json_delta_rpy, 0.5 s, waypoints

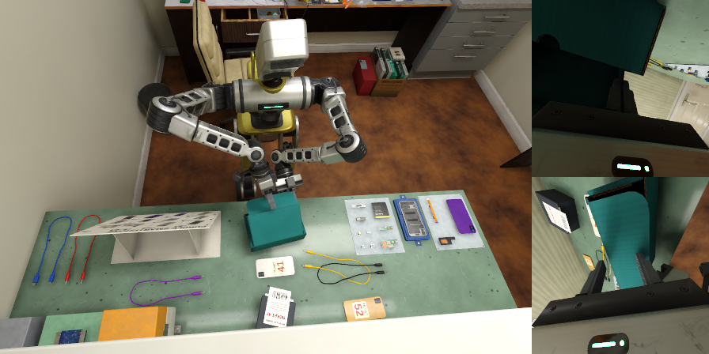R 445 -44 182, 52 22 -83, -82 -14 -55, 54. L 449 55 109, 92 19 -33, -22 97 -7, 2. Base. Camera 797 -118 1056, -46 7 -89, 10 99 3

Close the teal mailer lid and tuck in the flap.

{"right": {"position": {"x": 0.7, "y": 0.3, "z": -3.7}, "rotation": {"roll": 0.2, "pitch": 0.1, "yaw": -0.3}}, "left": {"position": {"x": 0.3, "y": 0.1, "z": 0.5}, "rotation": {"roll": -0.5, "pitch": 0.6, "yaw": 0.3}, "grip": 0.38}}
